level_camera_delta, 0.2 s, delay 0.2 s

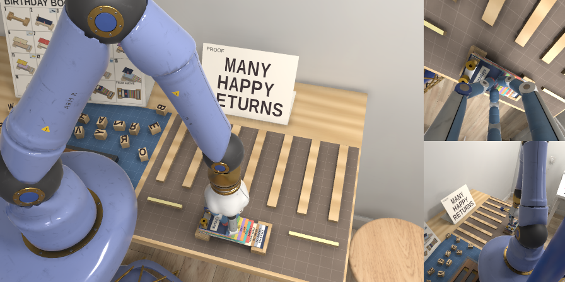R -22 839 441, 0 100 0, 96 0 -30, 12, tips 0 -10 147, 13 7 147, -15 8 147. Base. Camera 896, -6 78 62, 100 7 0

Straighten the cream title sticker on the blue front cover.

R500486500500500500501t500499500i500500500m501499500
